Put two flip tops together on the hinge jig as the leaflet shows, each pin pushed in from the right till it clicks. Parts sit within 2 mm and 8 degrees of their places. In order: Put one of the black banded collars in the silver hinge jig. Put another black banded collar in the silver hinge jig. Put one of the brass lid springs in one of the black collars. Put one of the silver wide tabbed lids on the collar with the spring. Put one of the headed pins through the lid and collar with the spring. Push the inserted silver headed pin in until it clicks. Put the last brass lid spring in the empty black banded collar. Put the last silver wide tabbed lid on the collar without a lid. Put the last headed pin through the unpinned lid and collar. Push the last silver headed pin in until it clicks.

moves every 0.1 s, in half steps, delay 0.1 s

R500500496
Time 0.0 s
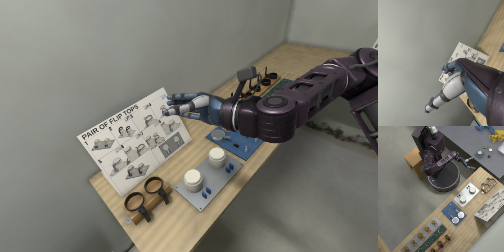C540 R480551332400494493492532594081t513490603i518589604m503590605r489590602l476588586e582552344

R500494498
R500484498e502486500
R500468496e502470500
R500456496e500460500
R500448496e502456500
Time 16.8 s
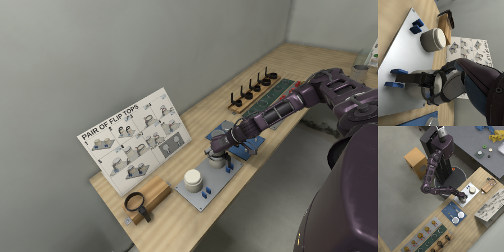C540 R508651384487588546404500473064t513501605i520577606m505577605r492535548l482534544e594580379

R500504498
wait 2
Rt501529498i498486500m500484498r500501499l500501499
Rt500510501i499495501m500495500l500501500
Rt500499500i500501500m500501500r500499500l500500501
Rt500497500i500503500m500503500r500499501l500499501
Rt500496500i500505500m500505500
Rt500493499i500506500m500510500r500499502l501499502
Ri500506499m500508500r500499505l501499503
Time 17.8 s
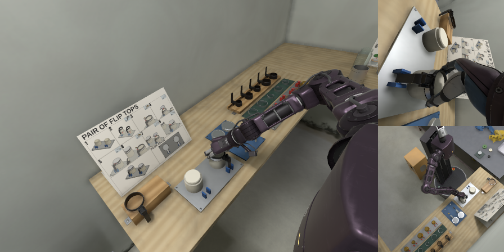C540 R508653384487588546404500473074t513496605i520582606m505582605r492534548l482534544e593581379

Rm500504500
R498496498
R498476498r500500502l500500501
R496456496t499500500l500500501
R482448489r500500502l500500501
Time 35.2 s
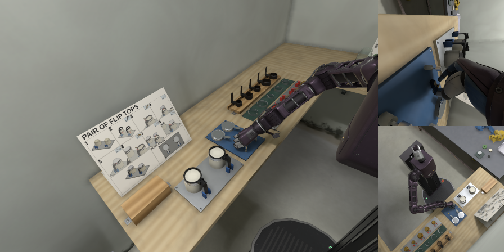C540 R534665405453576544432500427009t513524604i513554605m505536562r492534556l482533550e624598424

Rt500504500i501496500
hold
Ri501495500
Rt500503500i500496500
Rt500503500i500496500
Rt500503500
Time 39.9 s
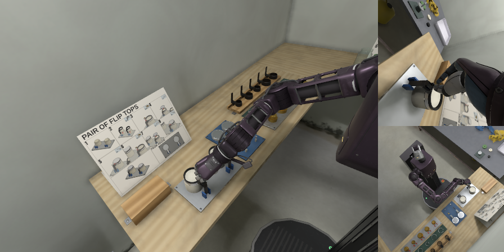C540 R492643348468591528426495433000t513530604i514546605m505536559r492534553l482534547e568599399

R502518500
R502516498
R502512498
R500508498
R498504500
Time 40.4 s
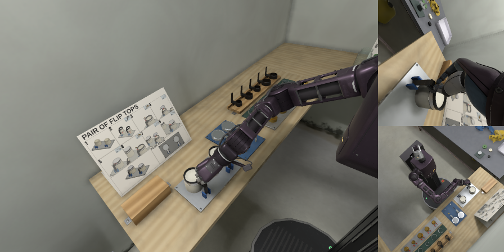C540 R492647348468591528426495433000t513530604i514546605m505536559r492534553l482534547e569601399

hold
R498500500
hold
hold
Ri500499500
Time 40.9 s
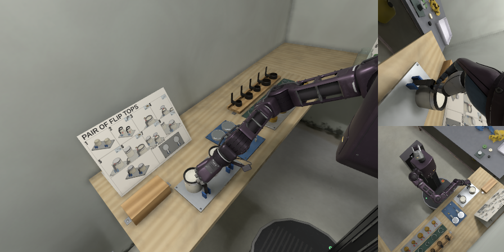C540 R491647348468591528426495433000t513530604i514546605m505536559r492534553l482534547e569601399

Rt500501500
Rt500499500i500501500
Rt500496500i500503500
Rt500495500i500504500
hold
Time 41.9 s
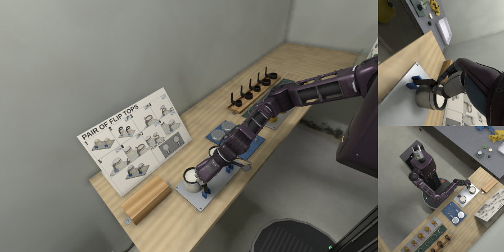C540 R491647348468591528426495433006t513526604i513552605m505536559r492534553l482534547e569601399

R502476498t500499500r500500502l500499502
R502472498
R500478498m500500502r500500502l500500501
R500488498l501500501
hold
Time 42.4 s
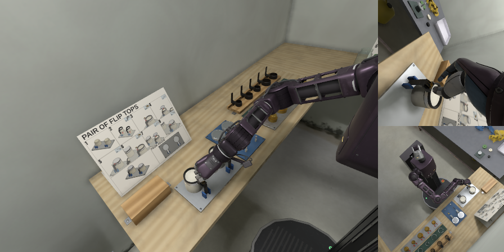C540 R492642348468591528426495433007t513525604i513553605m505536562r492534555l482533549e568598400

hold
R500500498
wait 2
Rt499499501i500502501
Rt499492502i500511503m499501510
Rt499479502i501522502m499509527
Rt500470499i504526499m499533539
Rt501473497i507524497m500550531
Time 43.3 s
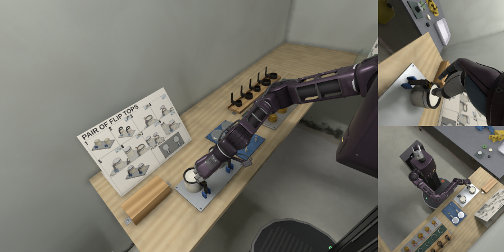C540 R491642348468591528426495433031t512512607i513570608m504540582r492534556l482533550e568598400

Rm501538515
Rm501524502
Rt500497499m501510499
hold
R504498510t500504501i500496501m500497500
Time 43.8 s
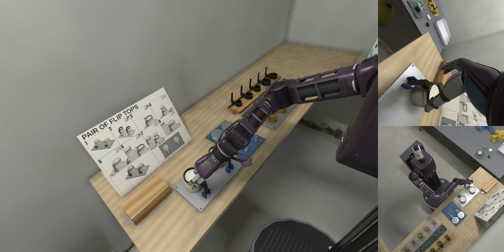C540 R491642348468591528426495433081t513490603i520589604m505589605r492534556l482533550e568598400

R509494530t500502501i500498501m500497500
R516492556500502498500m500498500
R524492577498504498500e537476553
R529494591496510496500
R529498601492518494500
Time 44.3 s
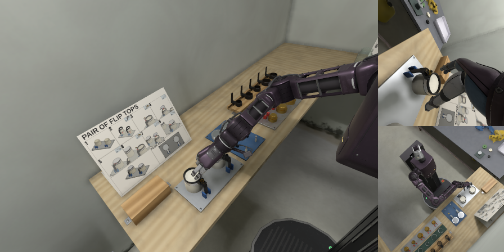C540 R495640359469591528425495434081t513492604i520587605m505586605r492534556l482533550e574596408

R529502601488524492500
R529502599488524492500
R529502601488524492500
R527502601490526492500
R527504601490526490500
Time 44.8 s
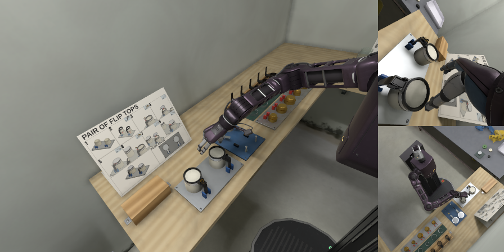C540 R503641389481595523412494453081t513492604i520587605m505586605r492534556l482533550e591591421

R527508597488524490500
R527516597490524492500
R527532589492520494500e530492513
R524548579494512496500
R520560565498506498500
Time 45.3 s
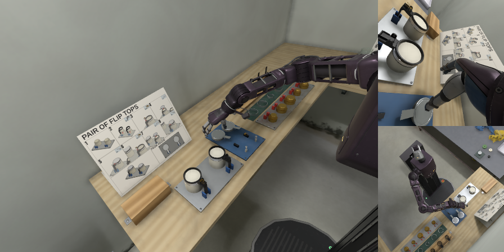C540 R510646414492598517404497472081t513492604i520587605m505586605r492534556l482533550e600589426

R518564554
R513554540
R509538524
R502518510
R500506500
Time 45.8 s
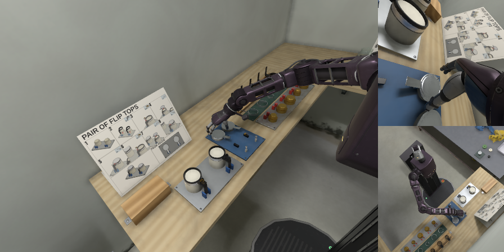C540 R514660426493598516404497474081t513492604i520587605m505586605r492534556l482533550e600593424

hold
hold
hold
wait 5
R500498496
hold
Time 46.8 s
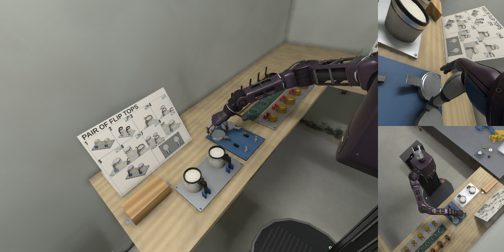C540 R514660426493598516404498474081t513492604i520587605m505586605r492534556l482533550e600593424

hold
hold
R500514498500500502500
R500526498
R500528498
R500522498
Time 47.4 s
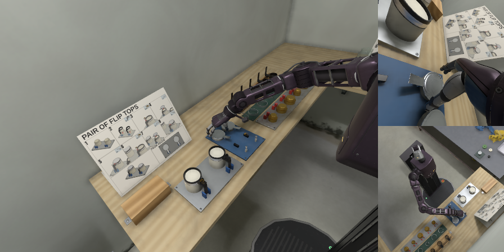C540 R514663426492598516404497473081t513492604i520587605m505586605r492534556l482533550e600595423

R500514496
R500506496
hold
hold
hold
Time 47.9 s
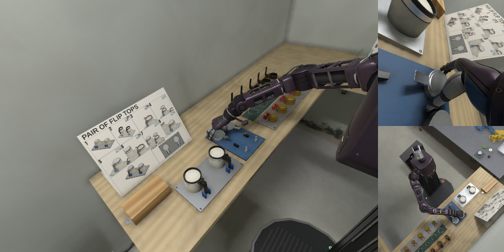C540 R514666425492598516404497474081t513492604i520587605m505586605r492534556l482533550e599596422

Rt500513500i500489500m500488500
hold
Rt500510500i500490499m500490500
Rt500501501i500503500m500501500r500500499
Rt500501501r500500498l500500498
Rt500507500i500497500m500497499r500500497
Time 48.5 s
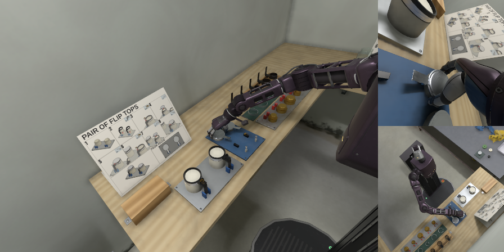C540 R514666425492598516404497474065t513501605i520579605m505578605r492534555l482533550e599596422

Rm500495500l500500498
Ri500496500r500500498
Rr500501498l500501499
R500496498l500501499
R500486498i500499500
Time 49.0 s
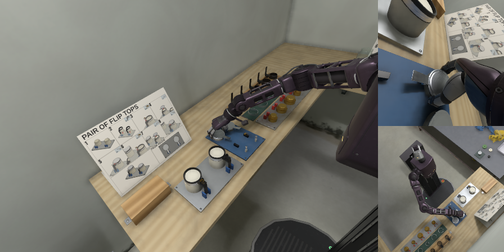C540 R514666426492598516404497473062t513502604i520577605m505576605r492534552l482533547e599596422

R500474496
R498462494
R498452490t500506500i499496500m500498499
R493430482i499495500
R489408474500498500500m500498500e505456520
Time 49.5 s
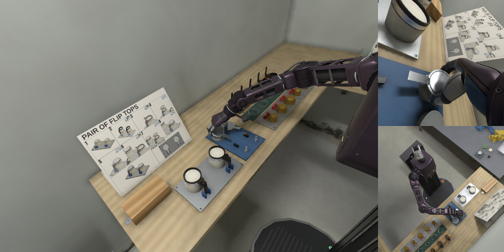C540 R513657424492598516404497474058t513505604i520577605m505573605r492535551l482534547e601591425

R481406457e494456516
R472418437498498500500t500504500m500499500e480468507
R462446417t500503500i500497500e464490493
R455472403498498502500m500501500r500500501e449504481
R451490395496498502500t501502500i500498500l500499501
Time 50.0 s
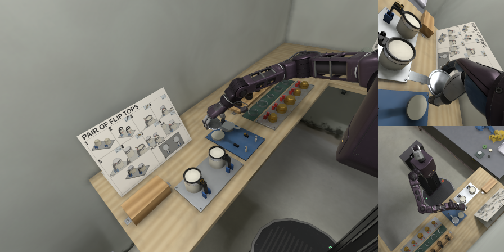C540 R506638409491598515404496472058t513504604i520576605m505572605r492535551l482534547e594586425

R451498395r500500502
R453500395498498502500l500499501
R451500393498498502500l500500501
R453500395498498502500i500499501
R453498395498498502500
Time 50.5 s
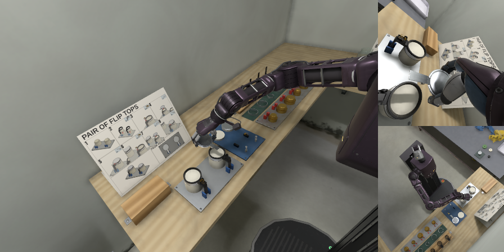C540 R493638382490599513404494471059t513504604i520577605m505573605r492534553l482533548e577591413

R453498399498498502500r500499501e436508442
R455500403498498502500t500504500i500496500m500499500e440506440
R466510425498498502500t500505501m500498500r500500499e459510449
R479520449t500506501i500495500l501500499
R491532474i499496500r500500498
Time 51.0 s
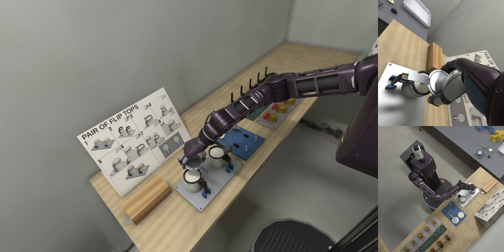C540 R483639359489599511405492470058t513504604i520577605m505572605r492534553l482533548e565594399

R498538490r500500499
R500528498r500500499
R500512500l500501499
hold
Rr499501499
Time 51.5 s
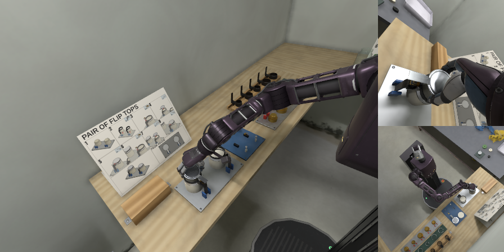C540 R482645357488599510405492470058t513504605i520576605m505572605r492534552l482534547e565597397

R502500498
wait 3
R500506498
R500512498498498500500
R500512498
R500508500500500500500
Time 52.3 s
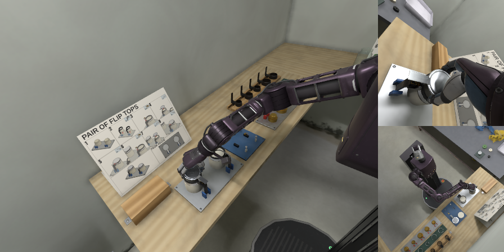C540 R482647357488599509405492469058t513504605i520576605m505572605r491535551l482534546e565598397

R502504500
R504502500
hold
R504500502
hold
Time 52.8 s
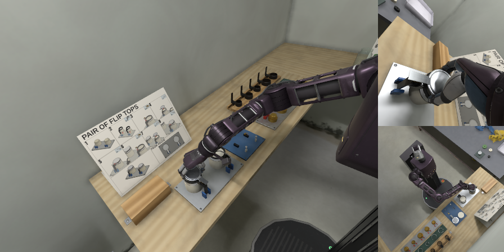C540 R482648358488599510405492469058t513504605i520576605m505572605r491535551l482534546e566598397

R502500500
R500502498
R498502496
hold
hold
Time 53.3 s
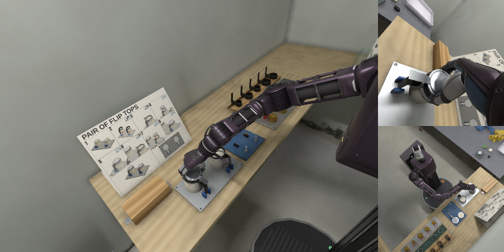C540 R482649358488599510405492469058t513504605i520576605m505572605r491535551l482534546e566598397

hold
R500500498t500503500i500498501
Rt501500500i500499500m500499500
Rt500498500i500502500m500502500
Rt500496500i500504500m500505500
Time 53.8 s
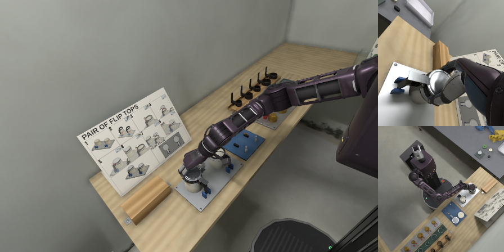C540 R482649358488599510405492469060t513503605i520577605m505572605r491535551l482534546e566598397

Rt500490500i500510500m500513500r500500501l500500501
Rt500490499i500507500r500499502
Rt500495500r500499503l500500501
Rl500500501
R500490498r500500502l500500501
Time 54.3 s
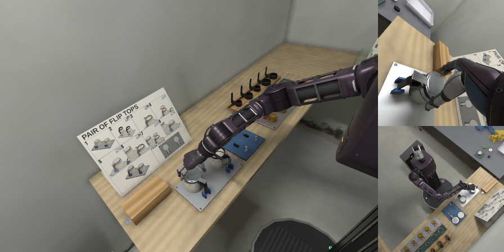C540 R482649358488599510405492469081t513493604i520586605m505585605r491534554l482534548e566598397

R500474498l500500501
R500462498
R502458498r500500501
R502466498
R500480498l500499501
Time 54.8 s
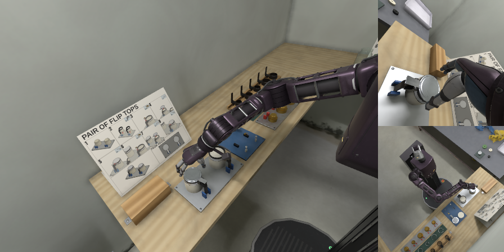C540 R482641358488599510405492469080t513493604i520586605m505585605r491534555l482534549e565596398

R500492498
hold
Rl501500501
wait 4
R502500500
hold
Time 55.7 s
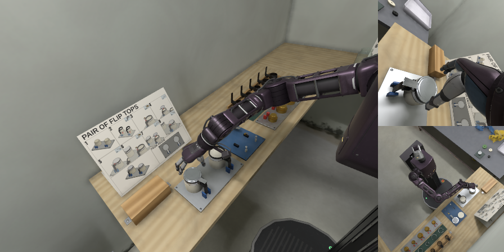C540 R482639358488599510405492469080t513493604i520586605m505585605r491534556l482533550e565594399

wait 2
Rm500499500
Rt500499500i498501500m499488499
Rt500498499i496502499m499466488
Rt500497499i494502499m500456468
Rt500497499i495502499m501468463
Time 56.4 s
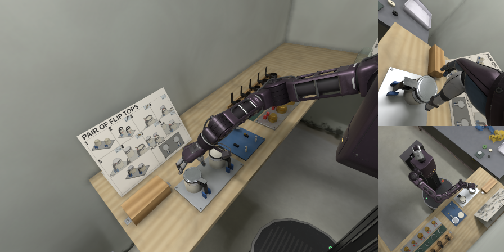C540 R482640358488599510405492469070t513491604i517587605m504560598r491534556l482533550e565594399

Rm501486475
hold
Rm500499494
hold
hold
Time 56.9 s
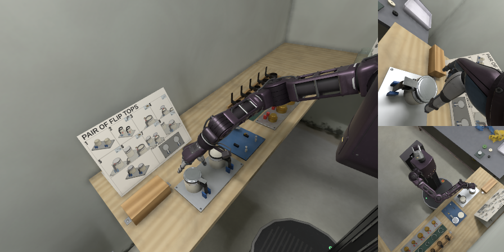C540 R482640358488599510405492469062t513489603i513589604m505537564r491534556l482533550e565594399

hold
hold
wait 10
R520500507506496502500t500513502i500487502
R543502521514492506500t500517502i500483502e531498537
R565502538522488509500t500514501i500485501e550496555
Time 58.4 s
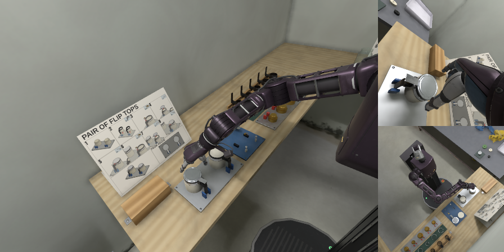C540 R486640360486598514406491466046t513499605i513578606m505537563r491534556l482533550e568595403

R581502548526484509500t500509500i500490500
R589504552528482509500t500509499i500490499
R593504551530480511500t500511500i500489500
R593506551532480511500t500510500i500488500
R592506553532482511500t500510500i500495500
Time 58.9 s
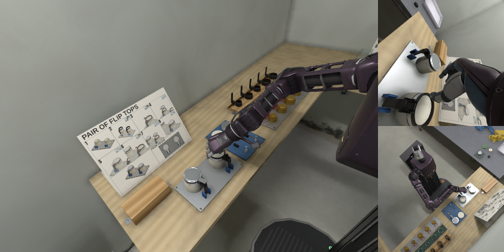C540 R509640374472589535414493449021t513515605i513561606m505537562r491534556l482533550e588594418

R590506554530482509500t500502500i500497500e593488543
R589510552530482509500t500504499i500494499m500500499r500500499l500500499e597486537
R583520548526484509500t500504500i500497500m500499500r500500499l500499500e597492525
R579532546520488507500t500505499i500497499m500500499
R569544542512494504500t500502500i500501500m500500501r500500501
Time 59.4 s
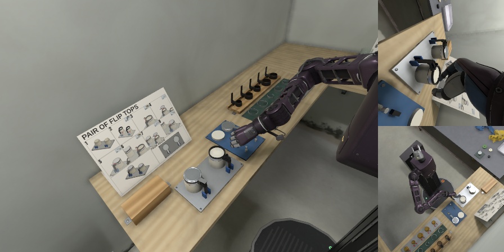C540 R531644389458576550423499436010t513523604i513555605m505536562r491534555l482533550e614593426

R561552536
R551554531
R539546523
R520528513
R508512506
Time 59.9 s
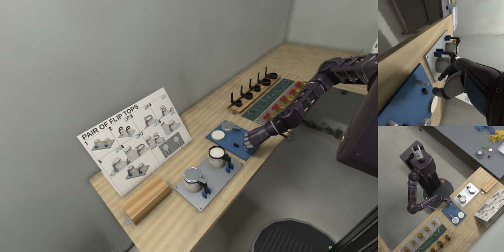C540 R543656396457574551423500436011t513523604i513556605m505536563r491534556l482532550e628595425

hold
hold
Rr500500499
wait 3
R498500498
hold
R498500498
hold
hold
R498512498502498500500
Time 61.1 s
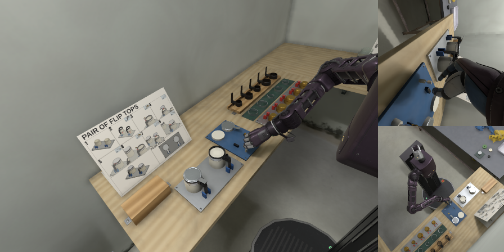C540 R543656397457574551423500436011t513523604i513556605m505536563r492534555l482532550e628595425

R498524498
R500526500
R500520498
hold
R500504498
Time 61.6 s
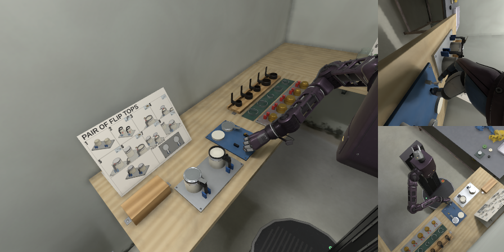C540 R542661397456574551424500435011t513523604i513556605m505536563r492534555l482532550e628598424

hold
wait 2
Rt500505500i500496500
hold
Ri500496500
Rt500504500i500496500
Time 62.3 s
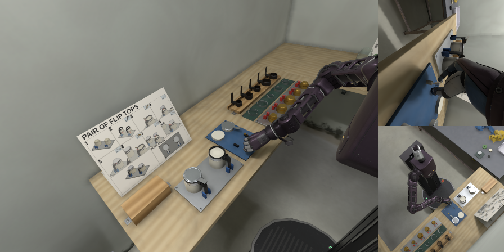C540 R543661397457574551424500435005t513527604i513552605m505536563r492534555l482532550e628598423

Rt499504500i500496500
Rt499504500i500496500
Rt500505500i501495500
Rt501503499i501497499m500500499
Rt501506498i501494498m500500497r500500498l501501498
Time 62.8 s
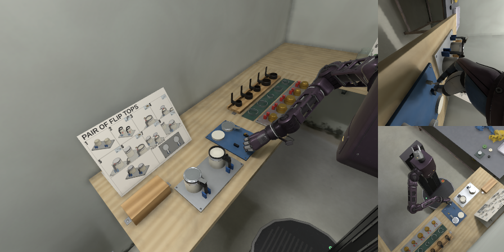C540 R543661397457574551424500435000t512530605i513549606m505536563r492534555l482532550e628598423

Rl501500498
Rt501508498i501493498m500500497r500500497l501500498
Rm500500497l500500498
Rr500500498
hold
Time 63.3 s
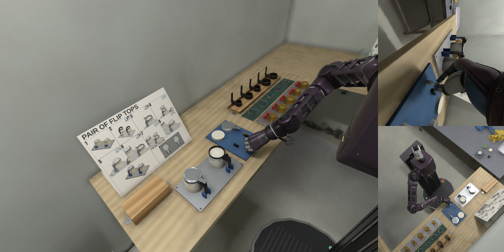C540 R543661397457574551424500435000t513531605i514548606m505537558r492533552l482533547e628598423

Rm500500498r500501498l500501499
R498498500
R498486498
R498474498
R498466498496502500500
R496462496490506502500e500478512
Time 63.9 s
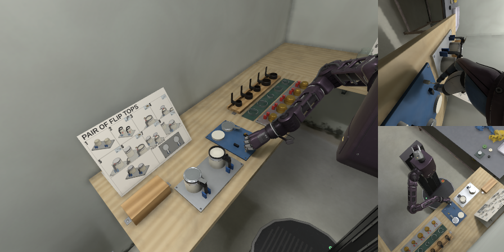C540 R542659397457574551424500435000t513532605i514548606m505537556r492534550l482534546e628597424

R492454494474516505500
R486446490458526507500
R480444487450532509500
R476450483448534511500
R469460477448534511500
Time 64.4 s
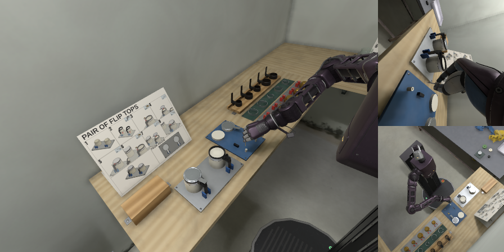C540 R539645394461586534413478455000t513532605i514548606m505537556r492534550l482534546e630593426

R463470471448532511500
R453482463448534511500
R449492459448534511500
R445498456448534511500e465560463
R443500454448534511500
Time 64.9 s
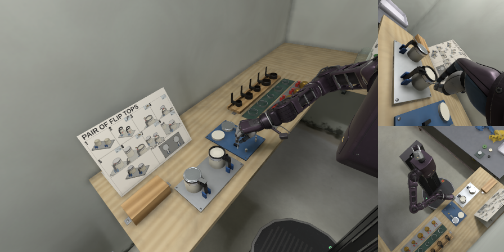C540 R528640385458591503409458499000t513532605i514548606m505537556r492534550l482534546e623606419

R443502452448534511500
R443504452448534511500
R443504452450532511500
R443504450448534513500e464562419
R445506450448534511500
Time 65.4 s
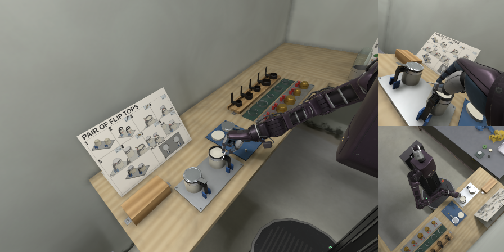C540 R513641371446581476420461546000t513532605i514548606m505537556r492534550l482534546e613623402

R447508451450532511500
R457518459464524509500
R467528469480514505500
R475536477492506502500
R484536482
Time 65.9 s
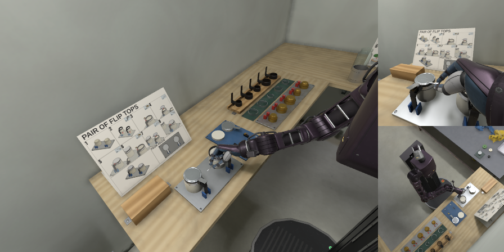C540 R501645361435567464435476572000t513532605i514548606m505537556r492534550l482534546e607632383

R492526488
R496512494
R498504500500502500500
hold
hold
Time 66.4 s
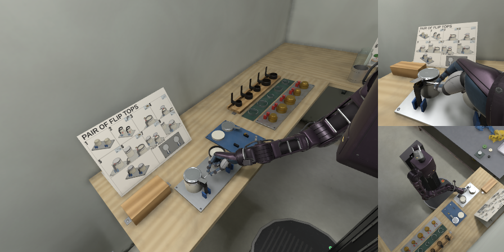C540 R499649359434566464436476573000t513532605i514548606m505537556r492534550l482534546e607633380

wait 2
R498498494
R496496492502498498500
R494496490
R492496492
R492498492
